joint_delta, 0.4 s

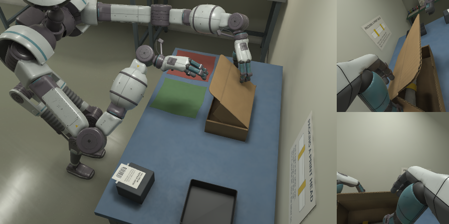R joints 85 24 -50 117 -7 -85 86, 830 -3 1098, 70 28 -65, 70 -45 56, 62, tips 21 17 153, 30 99 155, 6 99 155. L joints 113 25 -62 46 97 -68 -46, 1012 152 1017, 10 -10 -99, -49 86 -14, 70, tips 21 -12 154, 29 -104 155, 6 -101 154. Torso joints 384. Base. Camera 998 -1006 1939, -20 65 -74, 96 29 0

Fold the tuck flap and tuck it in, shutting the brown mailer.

R570471443452517491402499t500500500i500500500m500500500 L501501497504496501500497t501499500i501502500m500500500 B500500500
